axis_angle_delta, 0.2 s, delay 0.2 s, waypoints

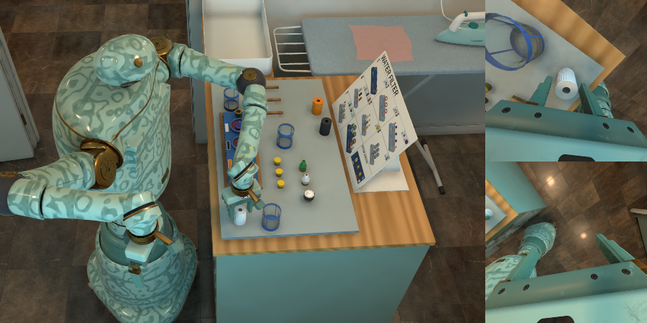R 306 -456 1232, 1 0 -100, 0 -100 0, 110. L 423 -59 944, -1 1 -100, -76 -65 0, 53. Base. Camera 673 -1069 2427, -15 62 -77, 96 27 3

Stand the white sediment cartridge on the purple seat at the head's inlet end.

right position: 0.0 0.0 0.0
left position: 0.0 0.0 0.0; gripper: 3.3
base: 0.0 0.0 0.0
